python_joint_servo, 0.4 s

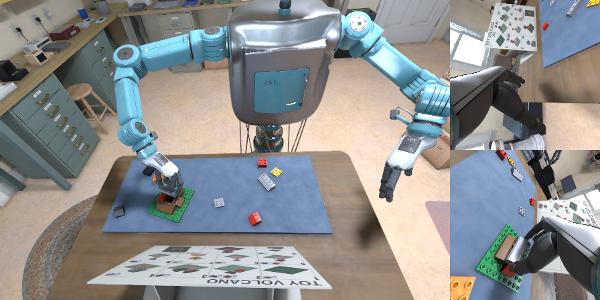R joints 92 84 -104 98 117 -37 -75, 475 -422 67, 26 -12 -96, 43 90 0, 41, tips 16 7 124, 15 81 125, 7 45 63. L joints 55 47 -35 108 58 -75 -21, 561 241 156, 28 20 -94, -57 82 0, 96, tips 15 12 123, 21 -106 124, 4 -106 125. Torso joints 274. Base. Camera 884 -181 685, -68 -6 -73, 1 100 -9
right.servo_j([1.600, 1.465, -1.813, 1.712, 2.044, -0.643, -1.311])
right.gripper.move(0.041)
right.move_thumb(0.016, 0.007, 0.124)
right.move_index(0.015, 0.081, 0.125)
right.move_middle(0.007, 0.045, 0.063)
left.servo_j([0.953, 0.812, -0.615, 1.888, 1.017, -1.302, -0.361])
left.gripper.move(0.096)
left.move_thumb(0.015, 0.012, 0.123)
left.move_index(0.021, -0.106, 0.124)
left.move_middle(0.004, -0.106, 0.125)
torso.move(0.274)
base.move(0.000, 0.000, 0.000)

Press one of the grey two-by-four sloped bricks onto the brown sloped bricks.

right.servo_j([1.619, 1.423, -1.835, 1.630, 2.167, -0.716, -1.500])
right.gripper.move(0.025)
right.move_thumb(0.016, 0.021, 0.124)
right.move_index(0.016, 0.068, 0.124)
